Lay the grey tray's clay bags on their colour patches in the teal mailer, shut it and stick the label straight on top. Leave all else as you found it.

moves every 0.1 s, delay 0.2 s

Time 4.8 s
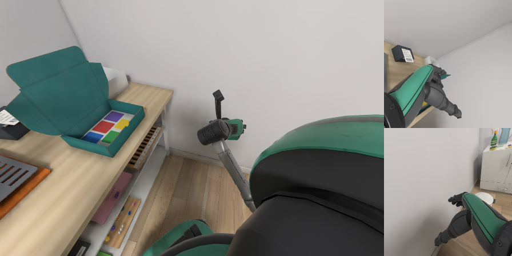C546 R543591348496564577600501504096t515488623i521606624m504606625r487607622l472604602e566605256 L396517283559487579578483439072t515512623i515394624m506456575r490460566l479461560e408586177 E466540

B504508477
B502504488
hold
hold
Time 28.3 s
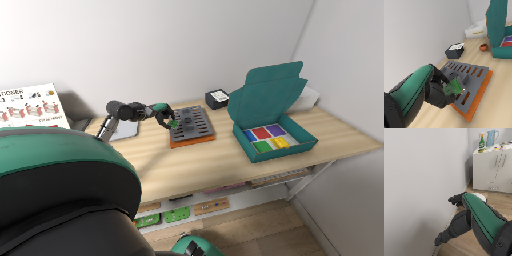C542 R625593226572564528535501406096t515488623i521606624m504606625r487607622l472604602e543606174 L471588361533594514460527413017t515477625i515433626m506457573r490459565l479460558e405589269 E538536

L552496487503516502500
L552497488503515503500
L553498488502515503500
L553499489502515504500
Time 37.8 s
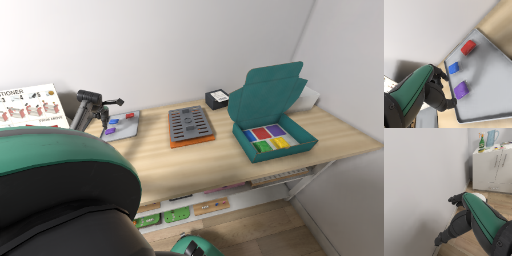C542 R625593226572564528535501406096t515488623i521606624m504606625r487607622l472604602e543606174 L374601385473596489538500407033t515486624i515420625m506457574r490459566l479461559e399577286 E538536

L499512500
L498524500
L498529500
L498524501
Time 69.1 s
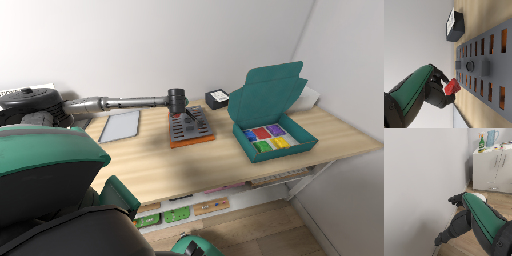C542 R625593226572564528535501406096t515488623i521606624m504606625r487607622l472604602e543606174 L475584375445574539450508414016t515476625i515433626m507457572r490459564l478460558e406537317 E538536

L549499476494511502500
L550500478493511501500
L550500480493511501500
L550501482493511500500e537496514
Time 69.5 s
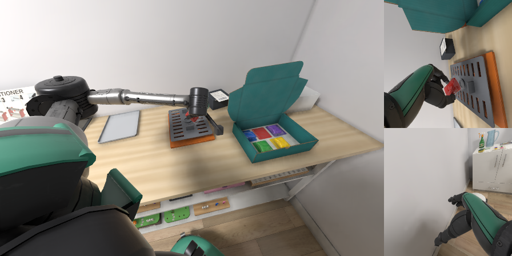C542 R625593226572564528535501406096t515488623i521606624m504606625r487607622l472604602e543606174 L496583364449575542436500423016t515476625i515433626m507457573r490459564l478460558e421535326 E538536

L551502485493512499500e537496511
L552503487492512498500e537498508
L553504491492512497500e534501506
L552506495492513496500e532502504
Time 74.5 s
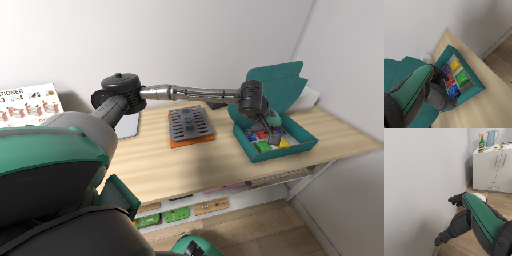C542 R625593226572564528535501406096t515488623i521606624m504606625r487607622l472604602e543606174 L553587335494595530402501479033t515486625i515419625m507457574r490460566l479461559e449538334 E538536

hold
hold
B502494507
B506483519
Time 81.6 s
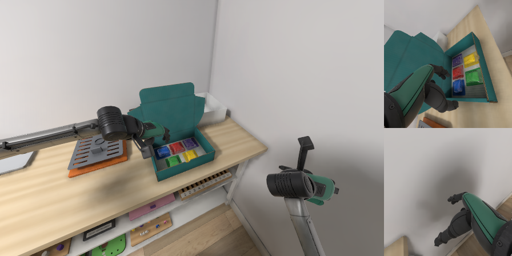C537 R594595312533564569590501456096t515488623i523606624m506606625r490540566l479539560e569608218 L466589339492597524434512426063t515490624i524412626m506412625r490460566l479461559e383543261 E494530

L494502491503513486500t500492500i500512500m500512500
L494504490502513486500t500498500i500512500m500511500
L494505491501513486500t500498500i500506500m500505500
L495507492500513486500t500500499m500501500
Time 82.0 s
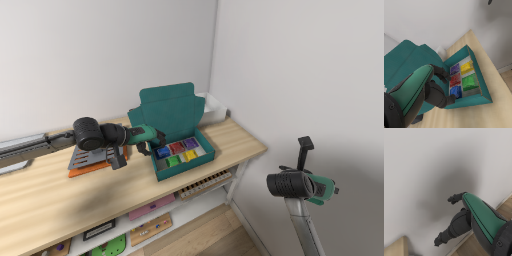C537 R594595312533564569590501456096t515488623i523606624m506606625r490540566l479539560e569608218 L465590336513595527426527439036t515476624i524425626m506426625r490460566l479461559e379544252 E494530

L497507494500513487500t500494499i500503499m500502499r500499499l500499499
L499505496500510491500t500499500i500502500m500501500l500499500
L501504497500507494500t500496499i500504499m500503499
L501502499500504497500t500502500i500499500m500501500r500500501l500500501
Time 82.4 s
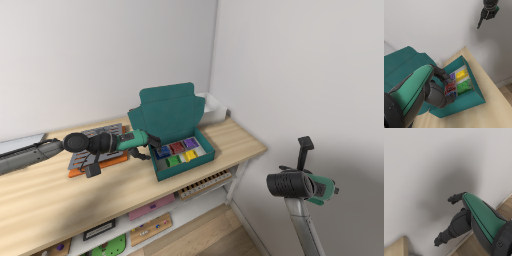C537 R594595312533564569590501456096t515488623i523606624m506606625r490540566l479539560e569608218 L463592333535590524422543454027t515474624i524432625m506431625r490460566l479461559e377548246 E494530

Li500499500
Lm500499501
Lt500501501
hold
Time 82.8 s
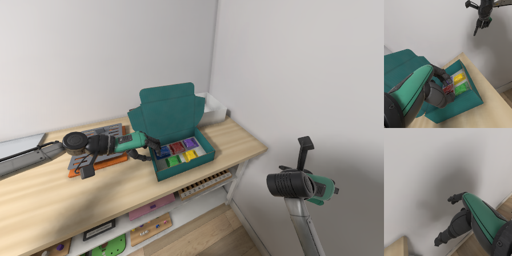C537 R594595312533564569590501456096t515488623i523606624m506606625r490540566l479539560e569608218 L464593332542588522422547459025t515473624i524433625m506433625r490460566l479461560e377550246 E494530

Le500505498
L501499499e502513497
Le503518496
Le504519496
Le505520496
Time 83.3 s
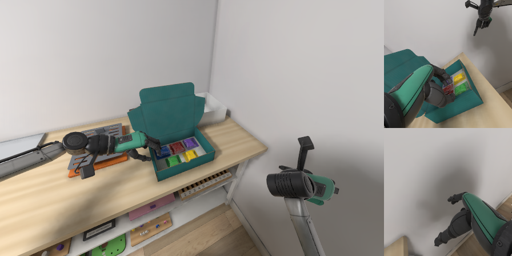C537 R594595312533564569590501456096t515488623i523606624m506606625r490540566l479539560e569608218 L464593332542588522422547459026t515474625i524433625m506432626r490460566l479461560e377553245 E494530

Le506521495
Le507523496
L500500501e509525496
L501500501e511527496
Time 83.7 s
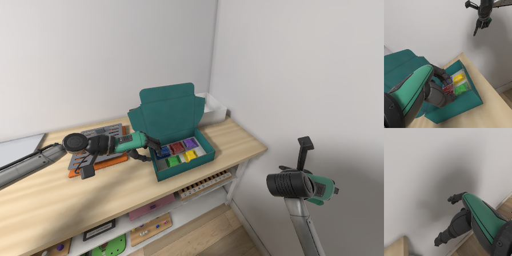C537 R594595312534564569590501456096t515488623i523606624m506606625r490540566l479539560e569608218 L464593332541588522422547459026t515474625i524433625m506432626r490460566l479461560e380564243 E494530

Le514528495
Le516530495
L500499500501500500500e519531496
Le516523497
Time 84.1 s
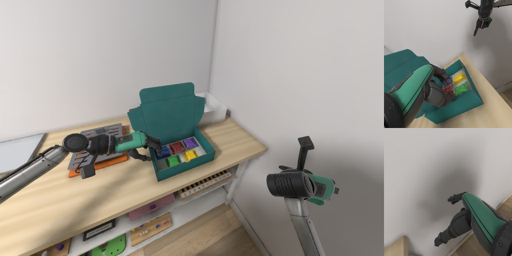C537 R594595312533564569590501456096t515488623i523606624m506606625r490540566l479539560e569608218 L464593332542588521422547459026t515474625i524433625m506432626r490460566l479461560e384573242 E494530

L500499500500500500500
hold
hold
hold
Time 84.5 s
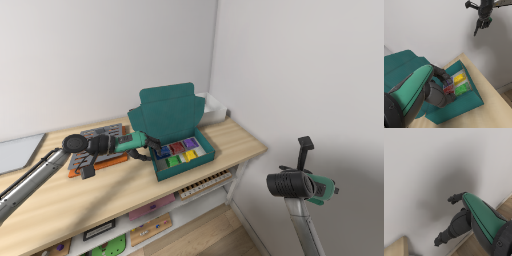C537 R594595312533564569590501456096t515488623i523606624m506606625r490540566l479539560e569608218 L464593332542588522422547459026t515474625i524433625m506432626r490460566l479461560e390582240 E494530

hold
R499498502501500500500
R498494507504499499500
R495488516508497497500
R492480524512495495500
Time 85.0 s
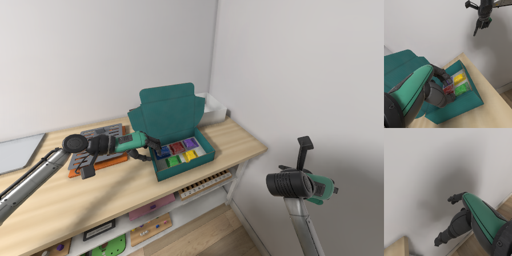C537 R593594313533563570590501456096t515488623i523606624m506606625r490540566l479539560e569608219 L464593332542588522422547459026t515474625i524433625m506432626r490460566l479461560e390582240 E494530

R487472531517494494500e499503518
R481463538521492493500e498503523
R474453542525489491500e500502528
R466443544529486489500e502500531
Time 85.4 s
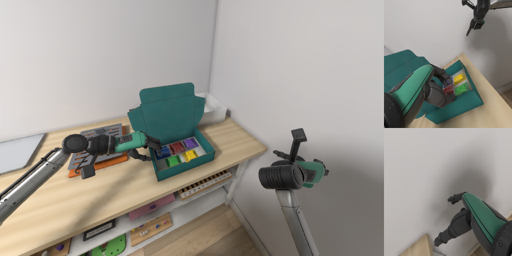C537 R589584324532545583593503463096t515488623i523606624m506606625r490540566l479539560e569608224 L464593332542588522422547459026t515474625i524433625m506432626r490460566l479461560e390582240 E494530

R456433543533483488500e501498534
R444424538536480487500e501495538
R431418530537476485500e503492541
R418416520537472483500e504489543
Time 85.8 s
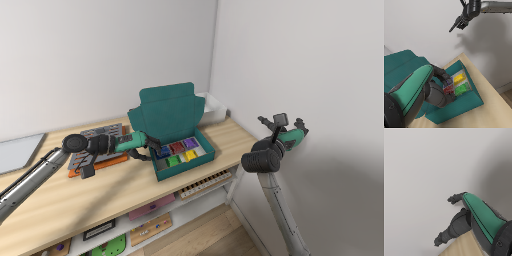C537 R572556343516500599599498484096t515488623i523606624m506606625r490540566l479539560e569609238 L464593332542588522422547459026t515474625i524433625m506432626r490460566l479461560e390582240 E494530

R406418508537468480500e504485544
R396425495536465477500e505481545
R388439482533463473500e506477546
R383457472528463468500e506473545
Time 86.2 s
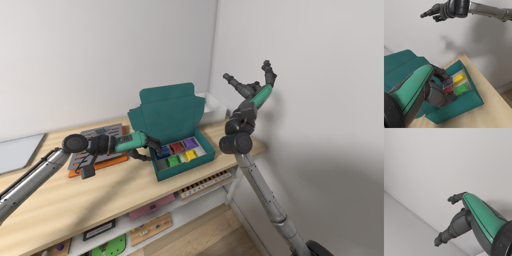C537 R534519350471451582594472517096t515488623i523606624m506606625r490540566l479539560e569604257 L464593332542588522422547459026t515474625i524433625m506432626r490460566l479461560e390582240 E494530

R384479466523464463500e507468543
R390503466518467458500e508463541
R401526471512472454500e509460538
R417545482506478451500e509457536
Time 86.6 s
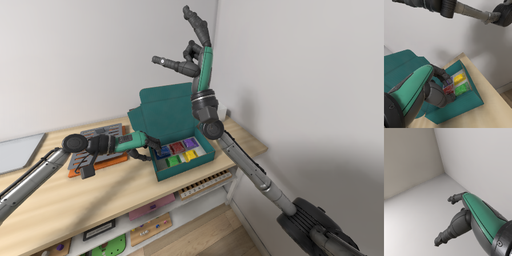C537 R483504336416457533553424537096t515488623i523606624m506606625r490540566l479539560e570593276 L464593332542588522422547459026t515474625i524433625m506432626r490460566l479461560e390582240 E494530

R437556495502486450500e508454532
R457556508500494453500e506453528
R475546517499502459500e503452524
R488536524498508464500e501453520
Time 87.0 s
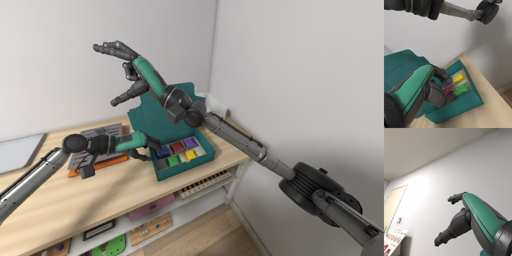C537 R449526329403522505482409536096t515488623i523606624m506606625r490540566l479539560e572576291 L464593332542588522422547459026t515474625i524433625m506432626r490460566l479461560e390582240 E494530

R500526532498515468500e499454516
R511517539499520473500e499456512
R519507544500523478500e500458509
R524499544502524483500e499461506
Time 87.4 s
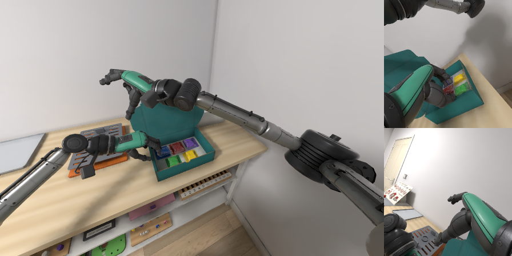C537 R446542341426566516446429545096t515488623i523606624m506606625r490540566l479539560e572557300 L464593332542588522422547459026t515474625i524433625m506432626r490460566l479461560e390582240 E494530

R528491542503524487500e500465503
R529484538505524490500e500468501
R528482533505522493500e500473500
R525481527505519496500e500478499
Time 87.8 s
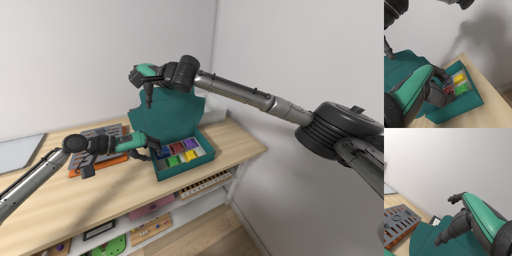C537 R458542361453579539450439562096t515488623i523606624m506606625r490540566l479539560e572541303 L464593332542588522422547459026t515474625i524433625m506432626r490460566l479461560e390582240 E494530

R522482521505515498500e500482499
R517485515504512499500e499485499
R511491509503508499500
R505494504
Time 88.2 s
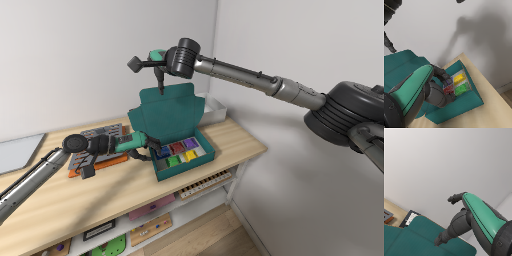C537 R469534372469578555464437569096t515488623i523606624m506606625r490540566l479539560e572530302 L464593332542588522422547459026t515474625i524433625m506432626r490460566l479461560e390582240 E494530

hold
hold
hold
Re499506501
Re495519503
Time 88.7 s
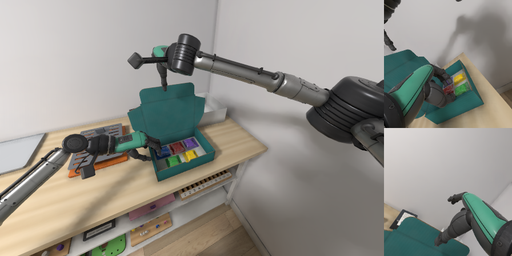C537 R471532374472577558467436569096t515488623i523606624m506606625r490540566l479539560e572528302 L464593332542588522422547459026t515474625i524433625m506432626r490460566l479461560e390582240 E494530

Re491530504
R500500500e489534503
Re487535501
R499500499e485534500
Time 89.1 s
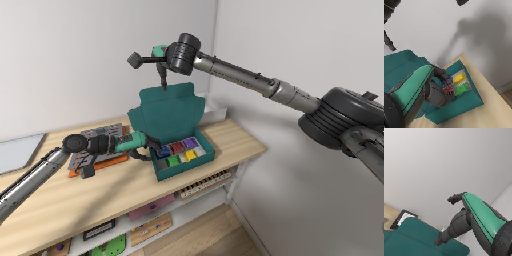C537 R471532374472577558467436569096t515488623i523606624m506606625r490540566l479539560e571535303 L464593332542588522422547459026t515474625i524433625m506432626r490460566l479461560e390582240 E494530

Re482533498
Re480533496
Re484524496
R501501500
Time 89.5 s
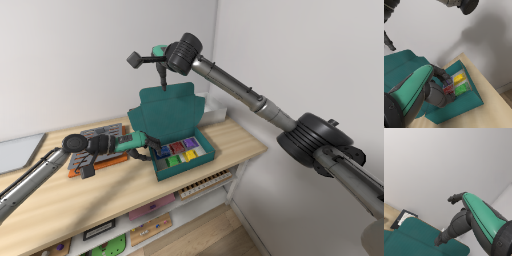C537 R471532374472577558467436569096t515488623i523606624m506606625r490540566l479539560e562553303 L464593332542588522422547459026t515474625i524433625m506432626r490460566l479461560e390582240 E494530

hold
R500499500
hold
Rt500501500i500495501m500498500
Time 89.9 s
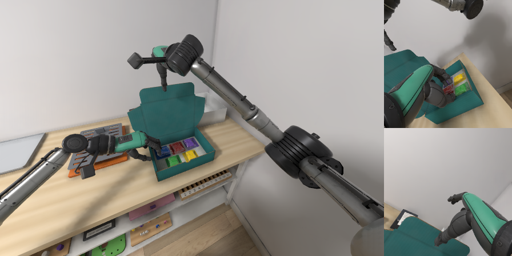C537 R471532374472577558467436569096t515488623i523606624m506606625r490540566l479539560e560556302 L464593332542588522422547459026t515474625i524433625m506432626r490460566l479461560e390582240 E494530

Rt500507501i500490501m500493500
Rt500512501i500486501m500488500
Rt500514501i501488500m500488500
Rt500512500i501489500m500488500
Rt500511500i500489500m500488500
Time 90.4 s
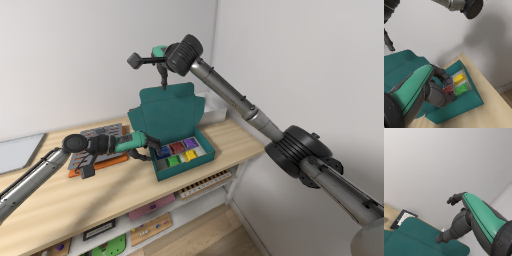C537 R471532374472577558467436569087t515495624i523595626m506599625r490540566l479539560e560556302 L464593332542588522422547459026t515474625i524433625m506432626r490460566l479461560e390582240 E494530

Rt500513500i500488500m500488500
Rt500512500i500488500m500488500
Rt500511500i500488500m500488500
Rt500509500i500494500m500488500
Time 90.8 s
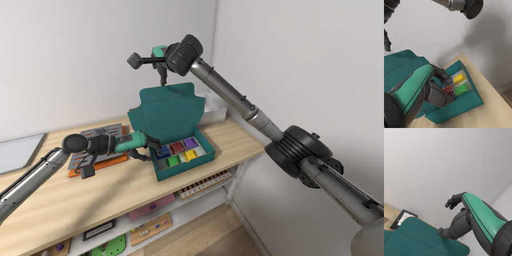C537 R471532374472577558467436569056t515511624i524580626m506583625r490540566l479539560e560556302 L464593332542588522422547459026t515474625i524433625m506432626r490460566l479461560e390582240 E494530

Rt500508500i500495500m500495500
Rt500503500m500496500
Ri500499500m500499500
Rt500504499i499497499m500496499r500500499l500500499
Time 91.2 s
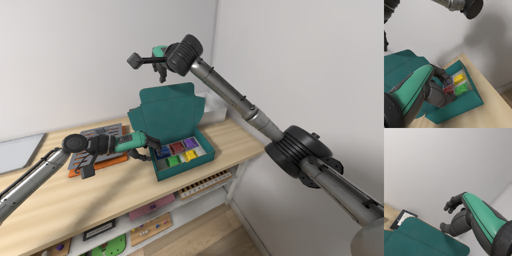C537 R471532374472577558467436569031t515523625i524569626m506569625r490540566l479539560e560556302 L464593332542588522422547459026t515474625i524433625m506432626r490460566l479461560e390582240 E494530

Rt500502500i500500499m500499500
hold
Ri500501500
Rr500500501
Ri500500501
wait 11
R500500499 L500500500
R500506492501501500500 L499505500
R500514485 L497512500
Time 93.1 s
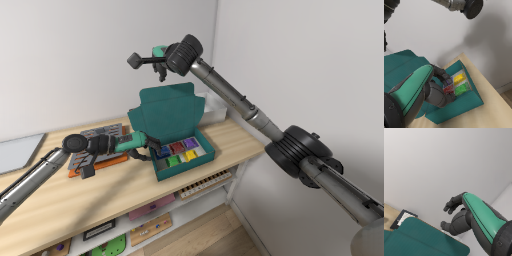C537 R471532374472577558467436569026t515526625i524567626m506567625r490540566l479539559e560556302 L464593332542588522422547459026t515474625i524433625m506432626r490460566l479461560e390582240 E494530

R499521487501501500500 L496517499
R500524494l500500501 L497518499
R500523499 L499517500
R500521500 L500513500
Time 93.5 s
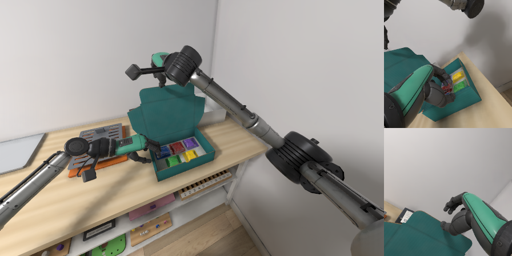C537 R470537370473576559468435569026t515526625i524567626m506567625r490540566l479539559e562560301 L462598332542588522422547459026t515474625i524433625m506432626r490460566l479461560e390583239 E494530

R500513500 L500508500
R500505500
hold
hold
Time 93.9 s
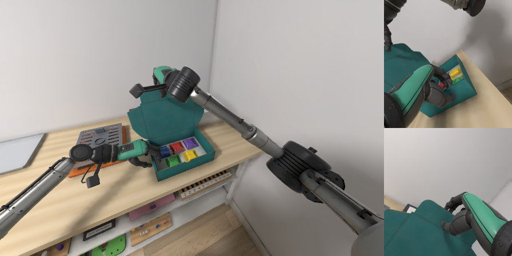C537 R470546370473576559468435569026t515526625i524567626m506567625r490540567l479539560e563565299 L462604332542588522422547459026t515474625i524433625m506432626r490460566l479461560e391585237 E494530

hold
Rt500502500i500497500m500498500 Lt500497500i500501500m500502500
Rt500506500i500494500m500495500 Lt500494500i500504500m500506500
Ri500494500m500495500 Li500504500
Rt500505500i500494500m500495500 Lt500495500i500505500m500506500
Rt500505500i500493500m500495500 Lt500500499i500505500m500505500
